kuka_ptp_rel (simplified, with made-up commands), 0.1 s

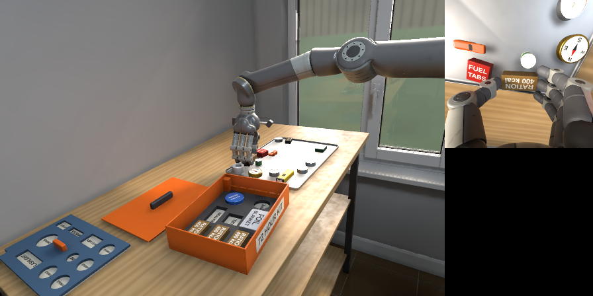R joints 14 84 34 27 -61 87 -120, 833 -93 39, 2 0 -100, -9 100 0, 71, tips 0 -47 176, 30 45 178, 0 47 178, -30 45 178. Torso joints 861. Base. Camera 260 825 484, 57 -74 -35, -81 -58 -9

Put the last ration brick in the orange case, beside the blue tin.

PTP_REL {A1 0.38, A2 -1.32, A3 0.00, A4 1.73, A5 0.17, A6 -0.21, A7 0.63}
GRIP(56.3)
SET_index({index_x 0.0, index_y -0.9, index_z 0.0})
SET_middle({middle_x 0.0, middle_y -1.1, middle_z 0.1})
SET_ring({ring_x 0.0, ring_y -1.0, ring_z 0.0})
